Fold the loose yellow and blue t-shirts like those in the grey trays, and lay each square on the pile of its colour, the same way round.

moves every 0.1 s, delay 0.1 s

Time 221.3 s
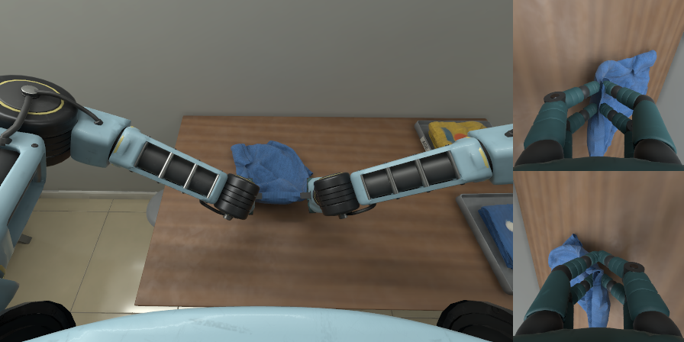C558 R543647318509590543503543410000t519495631i519504633m481507630r481492630e601555291 L492648317499590544498456590000t519510628i519495627m481492628r481508628e429558303 E500557

R500527466 L500527467
R500525466 L500525466
R500523466e494520500 L500523466
R500520467e494518500 L500520467
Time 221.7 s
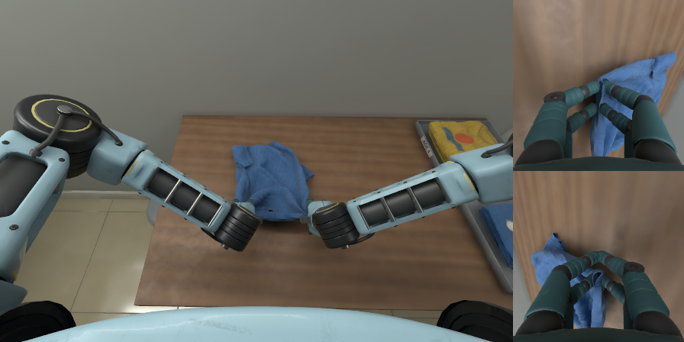C558 R543656307509590543503543410000t519495631i519504633m481507630r481492630e600563291 L493657306499590544499456590000t519510628i519495627m481492628r481508628e432566302 E500557

R500517469e495517499 L499518469
R500515471e496517498 L500515471
R500512474e495514499 L500512474
R500510477e491509503 L500509477
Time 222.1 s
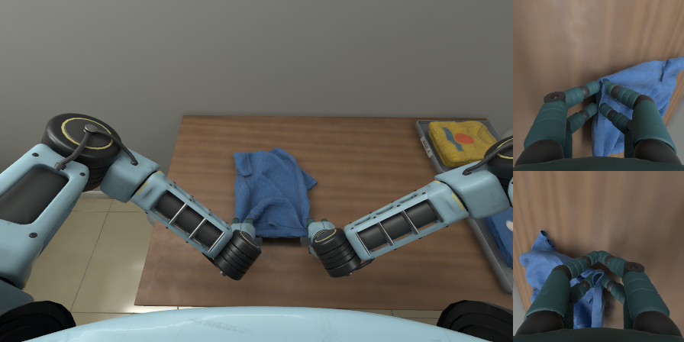C558 R543662297509590543503543410000t519495631i519504633m481507630r481492630e598569291 L493663296499590544499456590000t519510628i519495627m481492628r481508628e435573301 E500557

R500508480e486501509 L499508480
R499506484e482497512 L499506484
R499504488e483496511 L500505488
Re489497507 L500503493
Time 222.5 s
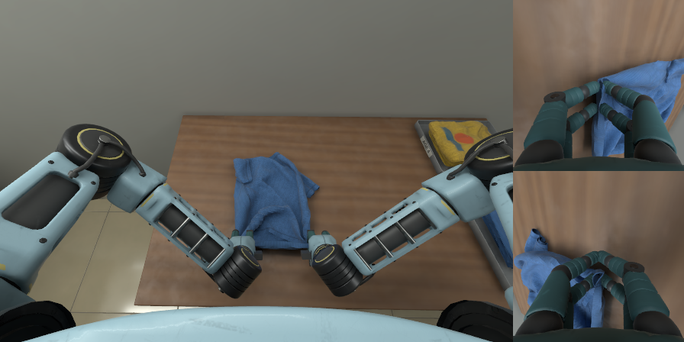C558 R544664291509590543504543410000t519495631i519504633m481507630r481492630e593569294 L493665291499590544498456590000t519510628i519495627m481492628r481508628e437576300 E500557

R500501496500500500500 L500501496
hold
hold
hold
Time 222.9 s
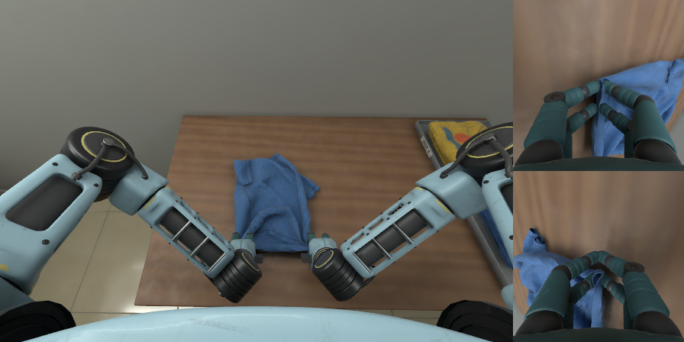C558 R544665290509590543504543410000t519495631i519504633m481507630r481492630e591569295 L493665290499590544499456590000t519510628i519495627m481492628r481508628e438577299 E500557

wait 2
R499499500 L500500500
R499500501 L500500501
L500500501
R500500500
hold
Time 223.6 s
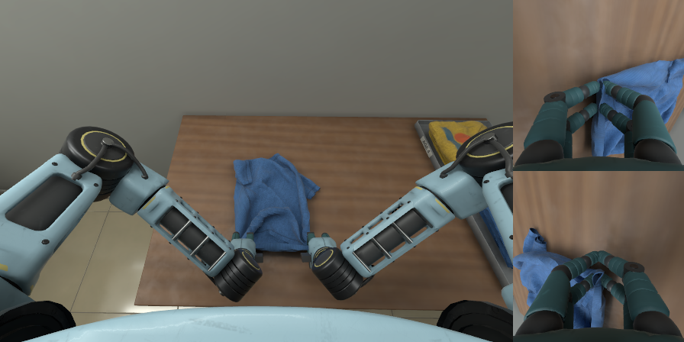C558 R543665291509590543504543410000t519495631i519504633m481507630r481492630e591569295 L493666290499590544499456590000t519510628i519495627m481492628r481508628e437576299 E500557

hold
Ri500459465
Rt500522486i500465472m500470479r500530479 Lt500483491i500523485m500527482r500473482
Rt500505495i500486489m500489493r500512493 Lt500495498i500506497m500510495r500490495
Rt500488499i500510497m500509500r500492500 Lt500507502i500489503m500492502r500508502
Rt500485500i500517499m500514501r500487501 Lt500511503i500484505m500487503r500514503
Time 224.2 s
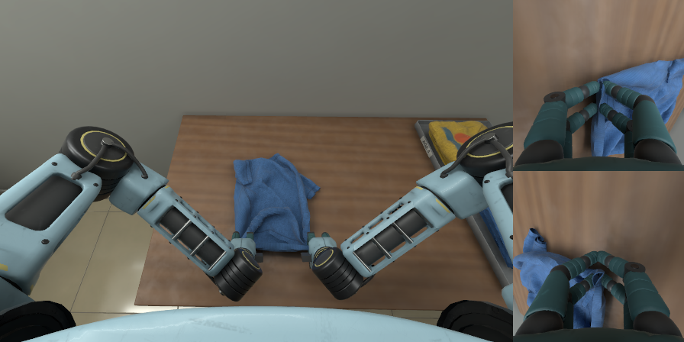C558 R544665291509590543504543410000t519492630i519505630m481508629r481492629e592569295 L493666290499590544498456590001t519511629i519493627m481491629r481508628e438576299 E500557

Rm500516502r500484502 Lt500512503i500482504m500485503r500516503
Rm500510501r500490501 Lt500507501i500490502m500490501r500510501
Rm500504501r500496501 Lt500502500i500497500m500496500r500503500
hold
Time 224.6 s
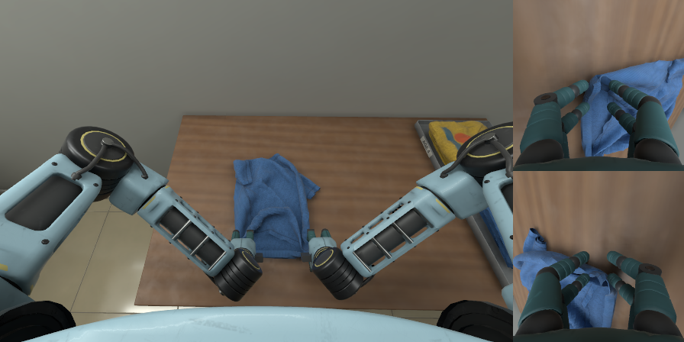C558 R544665291509590543504543410025t519480631i519521631m481522631r481478631e592569295 L493666290499590544498456590027t519522631i519479631m481478631r481522631e437576299 E500557

Lt500499500m500501500
Rm500499500r500501500
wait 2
R500494498t500499500m500501500r500499500 L500494498t500501500i500499500m500499500r500501500
R501488497t500498500i500501500 L500488498t500502500i500498500m500498500r500502500
R502480497 L500481497
R502476497t500498500i500502500m500501500r500499500 L499476497t500502500i500498500m500497500r500502500
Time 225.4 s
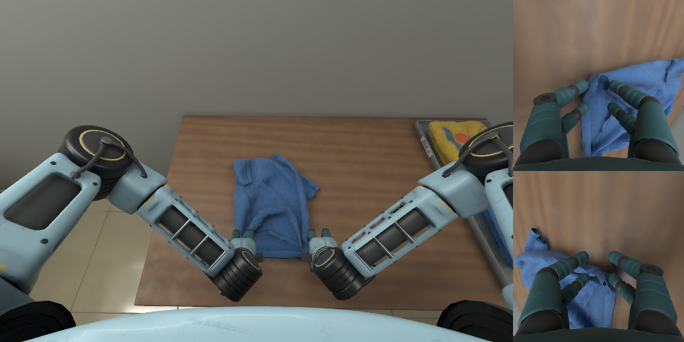C558 R544662290509590543503543410027t519478631i519521631m481522631r481478631e593567294 L493663290499590544498456590028t519522631i519478631m481478631r481522631e437575300 E500557

R503475498500501500500 L499475497500502501500t500502500m500498500
R503477499499502501500e519490490 L500476499499505502500i500498500m500498500r500502500
R504478503498504502500e526492484 L499478502498508505500
R504480506497505503500e530494479 L499479507497511507500t500501500m500499500e499474507
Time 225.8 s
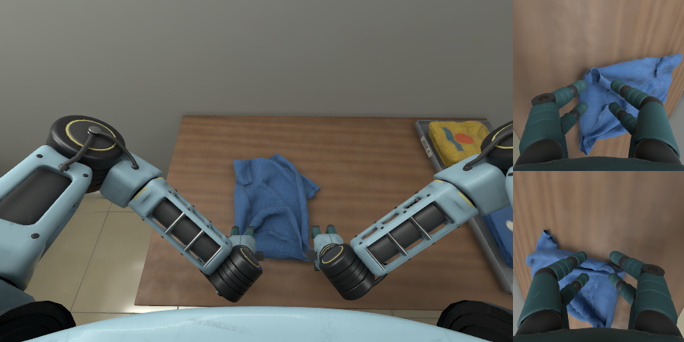C558 R545654290509590542502542409030t519477631i519523631m481523631r481477631e599563292 L493655290500590543502457590032t519524631i519476631m481476631r481524631e435570302 E500557

R504480511496506504500e529492478 L499480512496514508500i500499500r500501500
R504481515496507504500e526495477 L499480517495515508500t500502500i500499500m500499500r500501500
R504483519496508504500e524496478 L498482522495516509500t500501500i500499500r500501500
R504485522496508504500e521496480 L498483526495516509500t500501500i500498500m500498500r500502500
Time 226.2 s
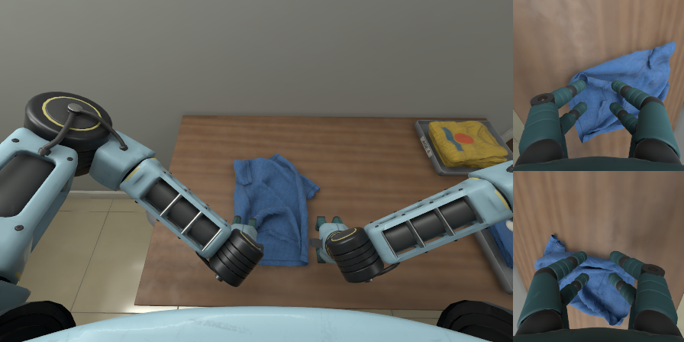C558 R546647294508593537493538408030t519477631i519523631m481523631r481477631e609561284 L493648294498592539521463590035t519526631i519475631m481475631r481525631e434559304 E500557

R504486524496508504500 L497486529495516509500i500499500
R503487526496507505500 L498487531496516509500t500501500i500498500
R503488527496507505500 L498488532496516508500i500499500
R502490527496507505500 L498489532496516508500t500502500i500499500m500499500r500501500
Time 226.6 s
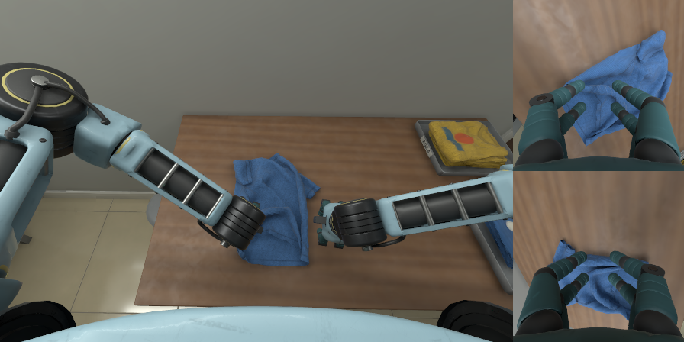C558 R548643303506595531483532407030t519477631i519523631m481523631r481477631e613558280 L492643304494594534542471586037t519526631i519473631m481473631r481527631e432551304 E500557

R502491526496508504500 L498490532495516509500i500499500
R501491524496508504500 L498491531495516509500t500501500
R501492523496508504500 L499492530495517508500e506487500
R501493522495508503500 L500493528495517508500i500499500m500499500r500501500e505489500
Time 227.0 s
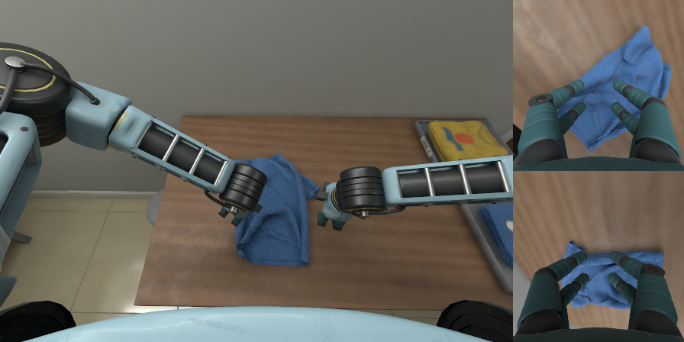C558 R549640312504597526472526407030t519477631i519523631m481523631r481477631e614555279 L491640315491595529561482578039t519528631i519472631m481473631r481527631e432546304 E500557

R501494521495508502500 L500493527495517507500
R501494521495508502500e494493508 L500494526494516507500
R501494521496508502500 L500494527494516507500
R501494521496508501500 L501494527494516508500t500501500i500499500m500499500r500501500
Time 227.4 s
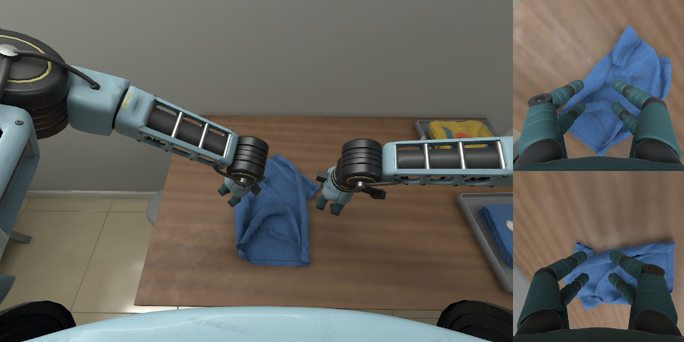C558 R549638319503598519463519409030t519477631i519523631m481523631r481477631e612553281 L492638325487596525576493565040t519528631i519472631m481472631r481528631e435544304 E500557

R501494521496508501500 L501495528494517508500
R501494521495509501500 L501495528494517507500
R500495521495509502500 L501495529494517507500
R500495521495509502500 L502496529494516507500t500501500m500499500r500501500
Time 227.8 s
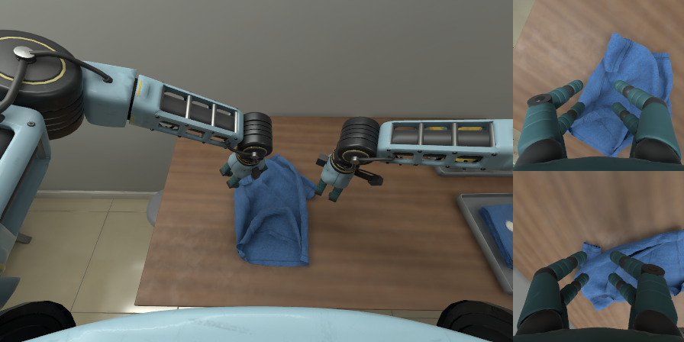C558 R550637327503599513453513413030t519477631i519523631m481523631r481477631e609553284 L492637335483596520587506548041t519529631i519471631m481471631r481529631e439545304 E500557

R500496521496508502500 L502496529495516507500
R500496521496508501500 L502496529495516507500
R500497520496508501500 L502497528495516507500
R500497520496508501500 L502498527495515507500i500499500
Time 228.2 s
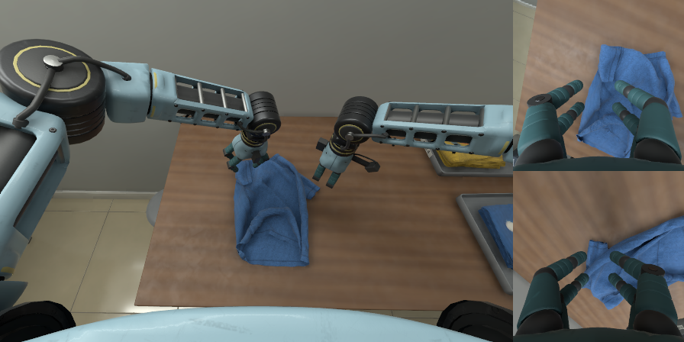C558 R550635335502600507444507417030t519477631i519523631m481523631r481477631e605553288 L493635346478596516594517530042t519529631i519471631m481471631r481529631e445549304 E500557

R499498518497507501500 L502498524495514506500
R499498516497506501500 L503498521496513505500
R499498513497505501500 L502498518497511505500
R499498510498504501500 L502499515498509504500
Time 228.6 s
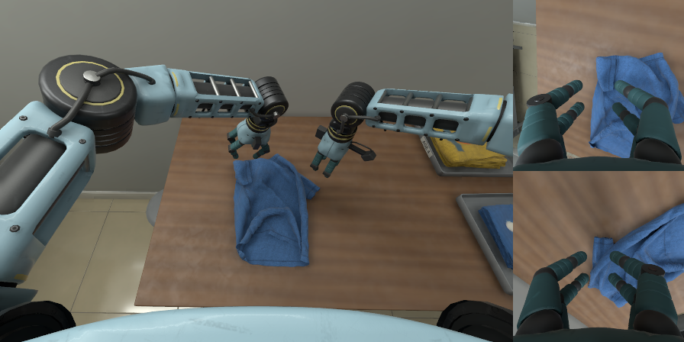C558 R550635341501600502438502422030t519477631i519523631m481523631r481477631e602554290 L494635354473595514596525513043t519530631i519470631m481471631r481529631e453553303 E500557

R499499508499504501500 L501499512498507503500
R499499505499503500500 L500499508499505502500
R499499503 L499499504
L499499501
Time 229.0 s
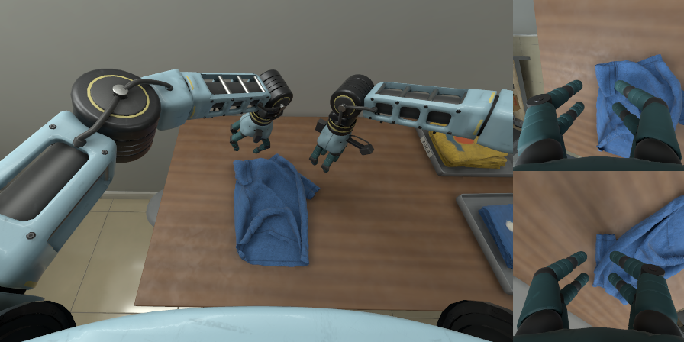C558 R550635344500600500434500425030t519477631i519523631m481523631r481477631e600555292 L495635359471595514596529504043t519530631i519470631m481471631r481529631e458555302 E500557

L499499499500501500500
hold
L499499498500500500500
hold
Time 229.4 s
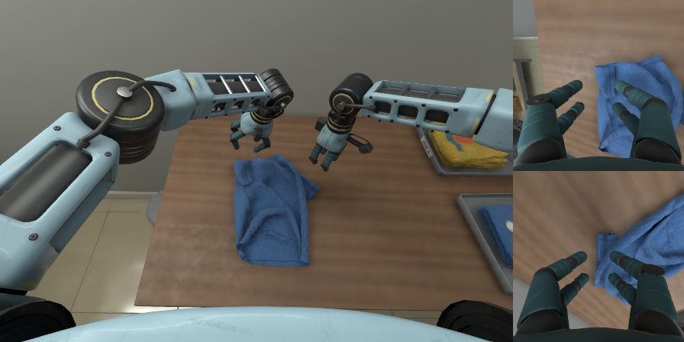C558 R550635344501600500434500425030t519477631i519523631m481523631r481477631e600555292 L495635359471595514596529503043t519530631i519470631m481471631r481529631e458556302 E500557

R499501499e498501501 L498502499e503505500
R499507499e498506501 L498507499e503509500
R499515499e498515501 L499515499e502518499
R499524499e498523501 L499523499e503525499
R499529499e498527501 L499529499e504530499
